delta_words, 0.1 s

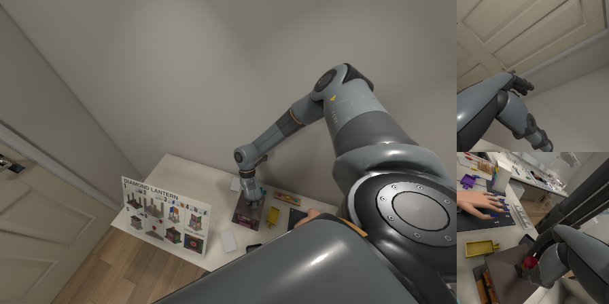R 106 671 278, 0 100 0, 24 0 -97, 23, tips 17 25 123, 25 64 124, 6 64 124, -13 40 63. L -523 219 45, 15 -5 99, 95 -25 -16, 96, tips 17 13 122, 29 -106 123, 6 -107 125, -18 -107 121. Base. Head -23 51. Camera 1665, 0 78 63, 100 0 0

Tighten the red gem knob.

R down 4 near 2 cw 18 close 15t501515497i500494498m500492497r500500497 L right 1 B500500500
